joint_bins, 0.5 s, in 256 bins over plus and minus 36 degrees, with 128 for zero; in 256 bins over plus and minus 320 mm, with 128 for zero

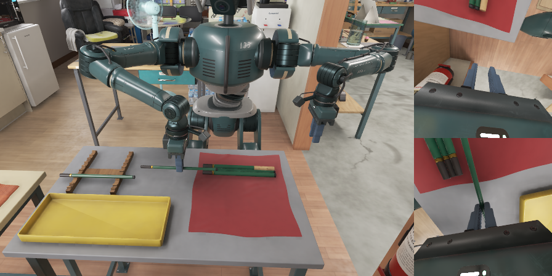R joints 99 37 -111 109 -88 73 -21, 422 -137 62, 0 0 -100, 100 2 0, 9. L joints 103 78 -100 133 94 -91 -36, 321 298 135, -1 0 -100, -100 0 1, 26. Torso joints 350. Base. Camera 1064 -5 595, -84 -6 -55, -7 100 0

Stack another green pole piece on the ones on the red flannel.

119 48 140 103 133 127 185 14 128 128 128 128 129 127 128 59 128 128 128 128
